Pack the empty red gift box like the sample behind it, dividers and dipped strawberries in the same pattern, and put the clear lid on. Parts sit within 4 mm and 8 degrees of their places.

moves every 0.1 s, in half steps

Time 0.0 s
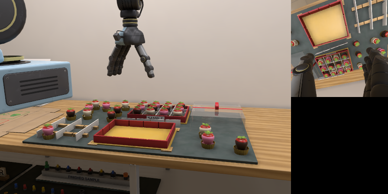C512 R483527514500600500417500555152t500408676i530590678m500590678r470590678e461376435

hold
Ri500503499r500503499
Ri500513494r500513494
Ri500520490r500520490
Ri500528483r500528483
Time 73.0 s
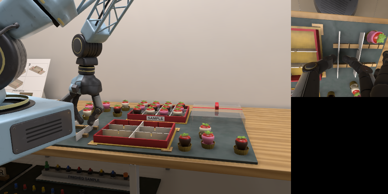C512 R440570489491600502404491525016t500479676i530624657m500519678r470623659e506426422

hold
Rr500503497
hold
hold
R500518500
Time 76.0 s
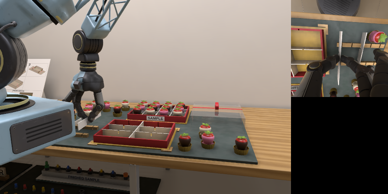C512 R444565488495600502403495525000t500490675i530606671m500510677r470603674e505423419

R573464483496500485500i500492505r500505497
R587482480494500483500e489474456
R589496479494500483500e494484469
R585510480496500483500e494490483
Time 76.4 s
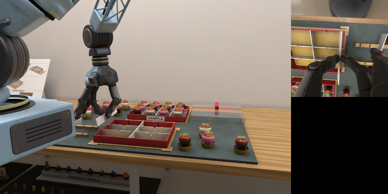C512 R462562483507600499403507525000t500490675i530599675m500509677r470607671e503418409

R575520483496500483500e497494496
R550528488497500488500e501504510
R523530495499500492500e504510519
R506520499e504508517
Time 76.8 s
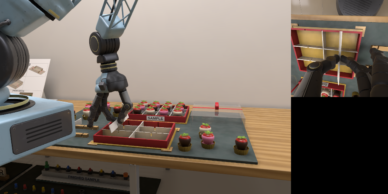C512 R471567480514599497404514525000t500490675i530599675m500509677r470608671e503418409

Re499502508
R500500500
hold
hold
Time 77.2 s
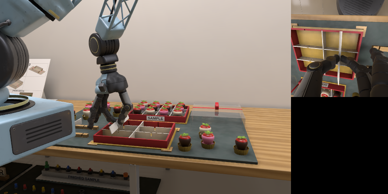C512 R471568481514599497404515525000t500490675i530599675m500509677r470608671e503419410

R502506498502500504500
R506510499503500508500
R506512499501500508500
R502508500
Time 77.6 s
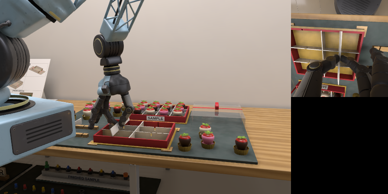C512 R472570480510600498404510525000t500490675i530599675m500509677r470608671e506421408

R498504502
R498502502
hold
R498502500
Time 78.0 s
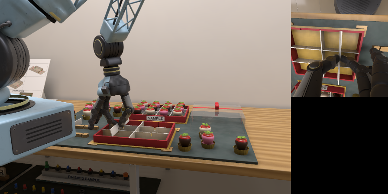C512 R472570481510600498404510525000t500490675i530599675m500510677r470608671e506422409

R496502500
R496502500502500502500
R500502500503500510500
R504502498506500521500
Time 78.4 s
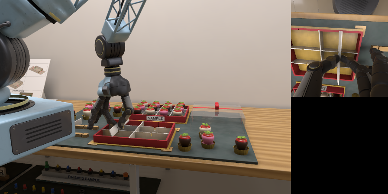C512 R472570481505600499403505525000t500490675i530599675m500509677r470608670e507422407

R510504497507500527500
R512504497507500527500
R508504501506500519500
hold
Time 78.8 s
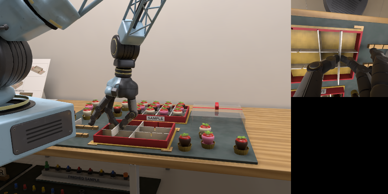C512 R473571480489599504404489525000t500490675i530599675m500510677r470608670e516431395

R498500500
hold
hold
R502504500501500506500
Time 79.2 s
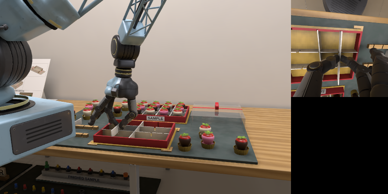C512 R473571480489599504404488525000t500490675i530599675m500509677r470608670e517431394

R504508500503500510500e527536477
R504512500501500508500
R500512500
R498510502
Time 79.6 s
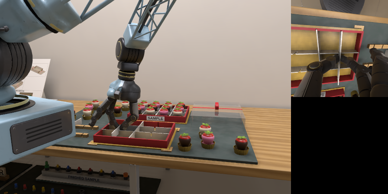C512 R474574480484599504404484524000t500490675i530599675m500509677r470608670e521436391

R498510500
R500510500
R500510500
R500508500
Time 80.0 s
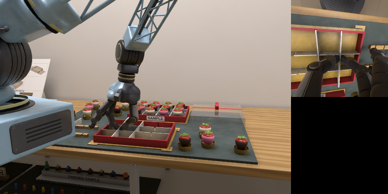C512 R474575480484599505404484524000t500490675i530599675m500510677r470608670e521437392

R500500500
hold
hold
hold
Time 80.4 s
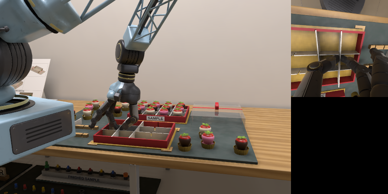C512 R474575480484599505404484524000t500490675i530599675m500510677r470608670e521437392

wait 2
R500500502
R500496502498500502500
R500492502494500501500
R500490502492500501500
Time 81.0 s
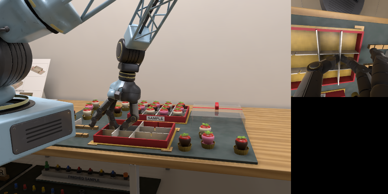C512 R474574480484599502405484525000t500490675i530599675m500510677r470608670e521437393

R500490502494500501500
hold
R500498498498500500500
hold
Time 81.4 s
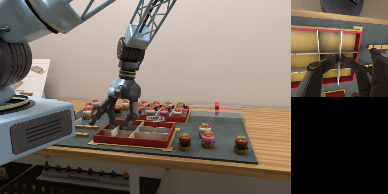C512 R474573480483599499405484525000t500490675i530599675m500510677r470608670e521437394

R500500500
hold
hold
R500502500502500498500
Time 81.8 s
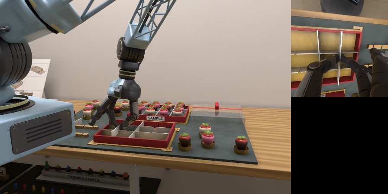C512 R474573480484599500405484525000t500490675i530599675m500510677r470608670e521437394

R500504500506500497500
R500506500508500497500
R500508500
R498510500
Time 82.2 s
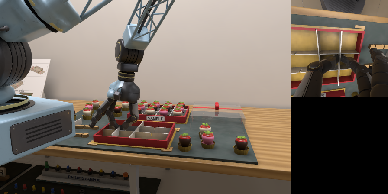C512 R474574480485599503404485525000t500490675i530599675m500510677r470608670e520436393

R498512500
R500510500
R500500500
hold
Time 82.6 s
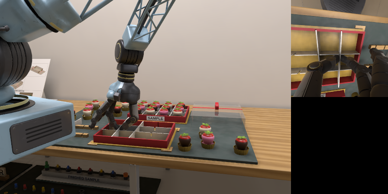C512 R474575480485599504404485525000t500490675i530599675m500510677r470608670e520436394

hold
hold
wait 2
R500496502496500502500
R500492502494500501500
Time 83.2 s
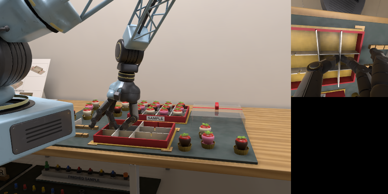C512 R474574480485599502404485525000t500490675i530599675m500510677r470608670e520436394

R500490502492500501500
R500490500494500501500
R502494500496500502500
hold
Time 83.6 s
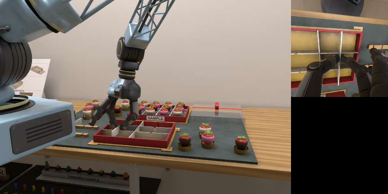C512 R474573480484599498404485525000t500490675i530599675m500510677r470608670e520436395

R500500500
hold
hold
R500502500504500500500
R500504500508500499500
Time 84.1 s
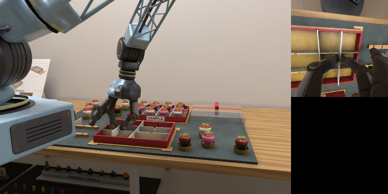C512 R474573480484599500404484525000t500490675i530599675m500510677r470608670e520436395

R500506498508500497500
R500508500
R500510500
R500512500
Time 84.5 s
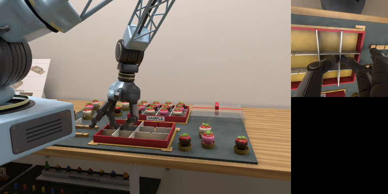C512 R474575480485599503404485525000t500490675i530599675m500510677r470608670e520436394

R500510500
hold
hold
hold
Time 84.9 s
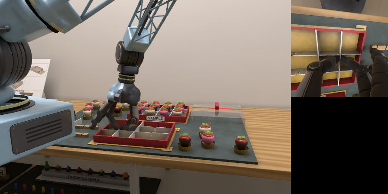C512 R474576480485599503404485525000t500490675i530599675m500510677r470608670e520436395

R498502500t500508497m500487495
R498504498t500501500m500499500
Rt500499500m500501500
hold
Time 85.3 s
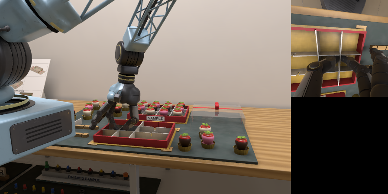C512 R474576480485599503404485525000t500489675i530599675m500512678r470608670e520436395

Rt500499499m500500499
R500498500t500499499m500500499
R500480500t500494500i500502499m500504500r500501499
R496460502502500498500t500491500i500513492m500507500r500508494e486478480
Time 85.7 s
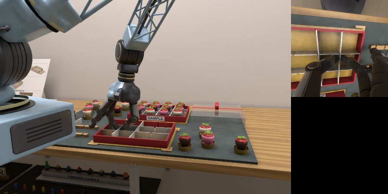C512 R474574480485599503404485525005t500485675i530600674m500514677r470607671e520435394

R473450505t500492501i500519488r500511492e479468491
R446450512i500518487m500503501r500510492e472464515
R421462521498500498500t500498501i500511491r500506495e466464544
R405476523i500505496r500507494e464468566
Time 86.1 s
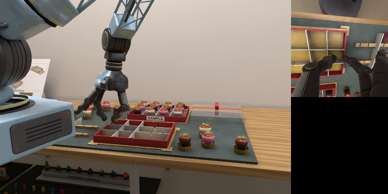C512 R461565483487599503404487525016t500479676i530616664m500518678r470616664e514428397

R396488524498500498500i500508493r500509493e462472580
R396494524500500498500e459478586
R396500524500500498500i500505496e457482589
R396504524500500498500i500505496e452488593
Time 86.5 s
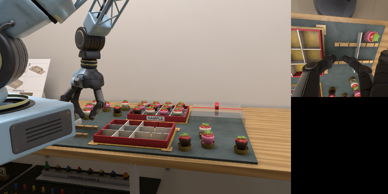C512 R439564489490599503404489525016t500479676i530623659m500518678r470624657e505422416

R400510524i500503497
R407516521500500500500
R432524514500498500500i500502498
R461528509
